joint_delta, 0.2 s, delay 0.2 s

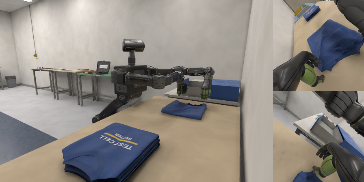R joints 86 -6 -86 81 89 -49 -5, 378 254 887, -1 14 -99, 0 99 14, 36, tips 15 21 125, 21 73 125, 4 72 125, -12 72 122, -27 75 109. L joints 91 36 -85 53 -64 86 108, 579 244 886, -1 11 -99, 0 99 11, 36, tips 15 -21 124, 21 -73 125, 4 -72 125, -13 -73 122, -28 -75 110. Torso joints 309. Base. Camera 797 -1117 1202, -53 82 -21, 84 54 0

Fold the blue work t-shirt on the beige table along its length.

R503516499524496496511500t500500500i499500500m500500500r500500500l500500500 L500500500500500500500499t500500500i500499500m500500500l500500500 B500500500
